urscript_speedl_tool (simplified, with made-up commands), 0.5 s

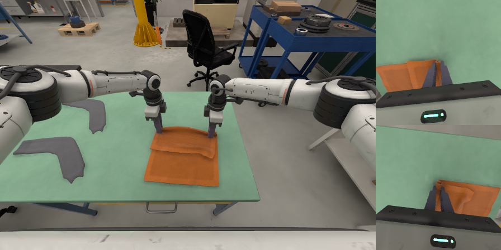R 109 542 376, -1 99 -10, -9 -10 -99, 13. L -139 541 404, -1 100 -10, 8 10 99, 14. Base. Head 0 52. Camera 705, 0 78 62, 100 0 0

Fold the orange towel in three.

right: speedl(in_tool([0.000, 0.017, -0.026, 0.05, -0.01, 0.00]), a=5)
right: rq_move(236)
left: speedl(in_tool([0.001, -0.016, -0.026, -0.05, -0.01, 0.00]), a=5)
left: rq_move(236)
set_base([0.000, 0.000, 0.000])
set_head([0.00, 0.00])
